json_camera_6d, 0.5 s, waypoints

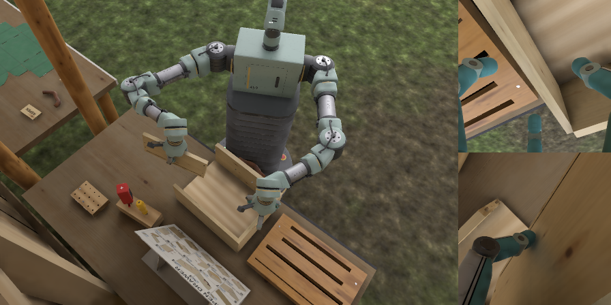R -225 24 1341, -16 47 87, 38 -78 49, 19, tips 0 -7 145, 14 18 149, -15 18 150. L 124 237 1274, -2 52 86, -75 -57 33, 90, tips 0 53 147, 46 -26 147, -46 -26 146. Base. Camera 2141, 2 -52 -86
{"right": {"position": [-0.225, 0.024, 1.341], "rotation": [-0.909, -0.413, 0.053, 0.383, -0.781, 0.494], "gripper": 0.019, "thumb": [0.000, -0.007, 0.145], "index": [0.014, 0.018, 0.149], "middle": [-0.015, 0.018, 0.150]}, "left": {"position": [0.124, 0.237, 1.274], "rotation": [-0.661, 0.636, -0.398, -0.750, -0.574, 0.328], "gripper": 0.090, "thumb": [0.000, 0.053, 0.147], "index": [0.046, -0.026, 0.147], "middle": [-0.046, -0.026, 0.146]}, "base": [0.000, 0.000, 0.000]}

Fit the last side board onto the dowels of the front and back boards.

{"right": {"position": [-0.219, 0.029, 1.400], "rotation": [-0.959, 0.169, -0.226, -0.258, -0.849, 0.462], "gripper": 0.003, "thumb": [0.000, 0.024, 0.122], "index": [0.009, -0.003, 0.144], "middle": [-0.010, -0.002, 0.145]}, "left": {"position": [0.124, 0.237, 1.273], "rotation": [-0.672, 0.627, -0.394, -0.740, -0.584, 0.333], "gripper": 0.089, "thumb": [0.000, 0.053, 0.147], "index": [0.045, -0.027, 0.147], "middle": [-0.046, -0.026, 0.146]}, "base": [0.000, 0.000, 0.001]}
